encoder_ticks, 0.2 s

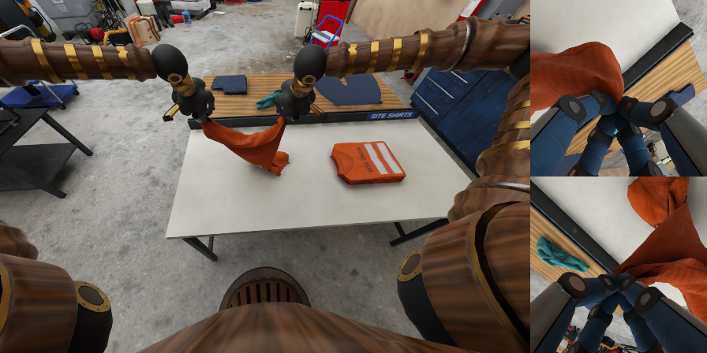R joints 48 108 -93 122 73 -70 -11, 713 -153 394, 51 1 -86, -2 100 0, 0, tips 0 -10 179, 7 0 183, -1 10 181, -12 2 181. L joints 49 109 -96 116 74 -66 -15, 753 190 393, 52 1 -86, -2 100 0, 3, tips 0 10 180, 14 -2 180, -1 -13 183, -6 -1 182. Torso joints 422. Base. Head -5 55. Camera 110 -6 836, 57 -5 -82, -9 -100 0
2593,3279,986,3432,2876,1257,1928,0,0,-10,179,7,0,183,-1,10,181,-12,2,181,2606,3287,960,3369,2886,1294,1882,3,0,10,180,14,-2,180,-1,-13,183,-6,-1,182,422,0,0,2048,1992,2673

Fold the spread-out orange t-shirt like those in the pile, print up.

2610,3282,1025,3434,2857,1244,1921,0,0,22,155,-43,0,141,0,-36,141,36,0,141,2627,3280,1014,3393,2857,1260,1889,0,0,-24,155,-33,0,143,0,38,139,44,0,141,421,0,0,2048,1990,2673
